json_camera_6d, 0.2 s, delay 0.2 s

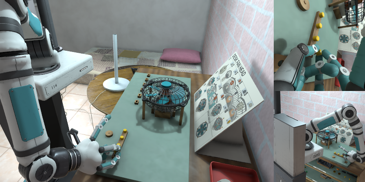R -77 206 654, 66 8 75, 74 8 -66, 11, tips 0 -13 148, 110 -36 130, 9 9 149, -9 12 149, 20 7 93. Base. Camera 567, 0 -85 -52
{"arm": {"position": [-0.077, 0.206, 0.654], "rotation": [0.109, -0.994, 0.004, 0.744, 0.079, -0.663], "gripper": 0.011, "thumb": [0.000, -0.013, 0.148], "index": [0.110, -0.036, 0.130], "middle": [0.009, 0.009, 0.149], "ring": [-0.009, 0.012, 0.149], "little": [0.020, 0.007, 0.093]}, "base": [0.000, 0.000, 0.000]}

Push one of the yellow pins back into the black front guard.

{"arm": {"position": [-0.077, 0.213, 0.657], "rotation": [0.111, -0.994, 0.008, 0.745, 0.078, -0.663], "gripper": 0.000, "thumb": [0.000, -0.011, 0.147], "index": [0.111, -0.036, 0.129], "middle": [0.007, 0.009, 0.148], "ring": [-0.007, 0.009, 0.147], "little": [0.020, 0.007, 0.093]}, "base": [0.000, 0.000, 0.000]}
